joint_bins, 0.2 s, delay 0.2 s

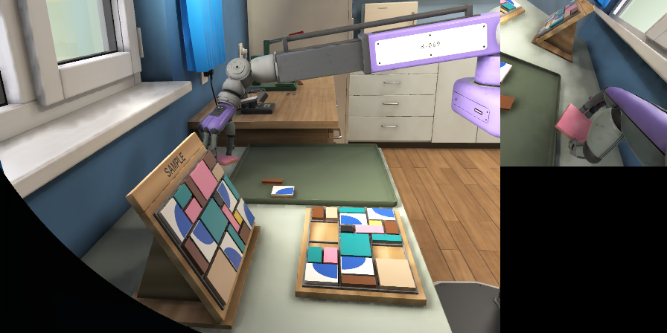R joints 2 83 198 35 -65 -68, 776 74 842, 1 1 -100, 57 82 1, 47, tips 15 16 122, 24 78 123, 6 77 123, -8 28 65, -17 31 57. Torso joints 630. Base. Camera 592 1180 1205, 9 -94 -33, -100 -8 -4

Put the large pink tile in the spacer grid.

107 126 96 101 155 182 87 128 128 128 128 128 128 128 128 128 128 128 128 128 128 128 128 128 128 128
